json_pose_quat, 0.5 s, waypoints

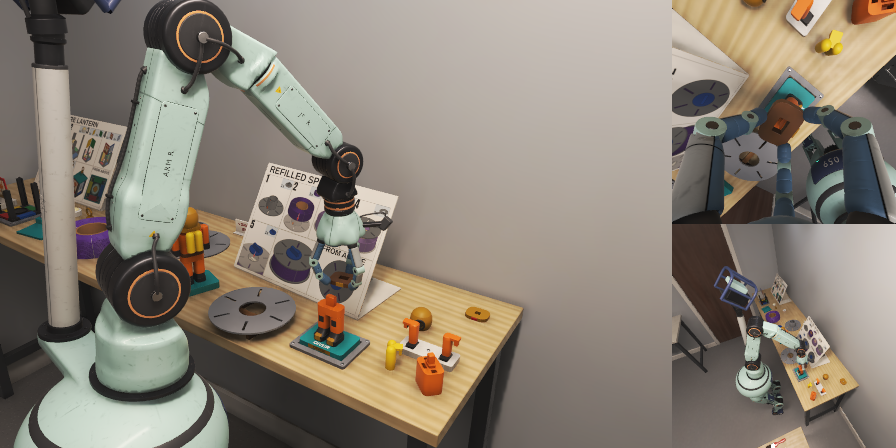R 366 -60 1013, 7 -1 -100, -94 -33 -6, 48, tips 0 -30 146, 28 17 146, -28 17 146. Base. Camera -342 -753 1550, 65 65 -39, 71 -70 1
{"arm": {"position": [0.366, -0.060, 1.013], "rotation": [0.016, -0.815, 0.579, -0.032], "gripper": 0.048, "thumb": [0.000, -0.030, 0.146], "index": [0.028, 0.017, 0.146], "middle": [-0.028, 0.017, 0.146]}, "base": [0.000, 0.000, 0.000]}

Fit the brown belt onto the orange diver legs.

{"arm": {"position": [0.341, -0.046, 0.993], "rotation": [-0.004, -0.776, 0.630, 0.002], "gripper": 0.033, "thumb": [0.000, -0.024, 0.144], "index": [0.022, 0.012, 0.144], "middle": [-0.021, 0.012, 0.144]}}
